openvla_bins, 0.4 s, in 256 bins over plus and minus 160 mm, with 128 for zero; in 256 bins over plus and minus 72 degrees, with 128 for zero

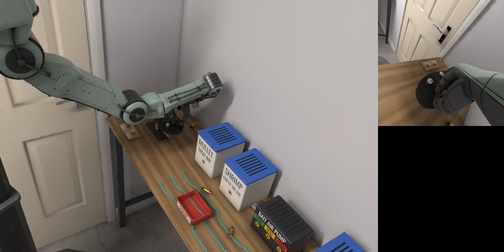R -46 -25 1473, -9 78 62, -85 -38 36, 13, tips 22 39 149, 32 71 150, 8 72 150, -13 51 67. Base. Camera 1014, 9 -78 -62

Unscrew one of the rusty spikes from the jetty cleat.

128 128 128 123 170 161 52 127 123 128 127 134 128 128 131 128 128 127 133 128 128 128
